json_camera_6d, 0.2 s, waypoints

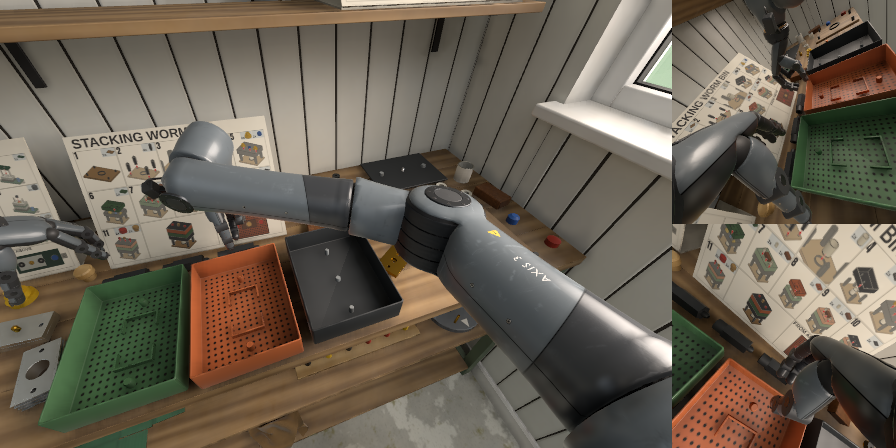R -227 32 584, 12 90 42, -33 -36 87, 27, tips 17 25 123, 26 69 125, 6 69 124, -13 40 67. L -463 81 461, 1 73 69, -59 56 -59, 96, tips 17 13 122, 29 -106 123, 6 -107 125, -18 -107 121. Base. Head -4 44. Camera 534, 0 -72 -69
{"right": {"position": [-0.227, 0.032, 0.584], "rotation": [-0.938, 0.240, -0.251, -0.326, -0.362, 0.873], "gripper": 0.027, "thumb": [0.017, 0.025, 0.123], "index": [0.026, 0.069, 0.125], "middle": [0.006, 0.069, 0.124], "ring": [-0.013, 0.040, 0.067]}, "left": {"position": [-0.463, 0.081, 0.461], "rotation": [0.811, 0.395, -0.432, -0.586, 0.561, -0.585], "gripper": 0.096, "thumb": [0.017, 0.013, 0.122], "index": [0.029, -0.106, 0.123], "middle": [0.006, -0.107, 0.125], "ring": [-0.018, -0.107, 0.121]}, "base": [0.000, 0.000, 0.000], "head": [-0.068, 0.762]}

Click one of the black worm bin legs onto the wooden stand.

{"right": {"position": [-0.226, 0.033, 0.585], "rotation": [-0.938, 0.237, -0.252, -0.326, -0.365, 0.872], "gripper": 0.026, "thumb": [0.017, 0.026, 0.123], "index": [0.025, 0.068, 0.125], "middle": [0.006, 0.068, 0.124], "ring": [-0.013, 0.040, 0.067]}, "left": {"position": [-0.462, 0.081, 0.461], "rotation": [0.811, 0.395, -0.432, -0.586, 0.561, -0.585], "gripper": 0.096, "thumb": [0.017, 0.013, 0.122], "index": [0.029, -0.106, 0.123], "middle": [0.006, -0.107, 0.125], "ring": [-0.018, -0.107, 0.121]}, "base": [0.000, 0.000, 0.000], "head": [-0.068, 0.762]}
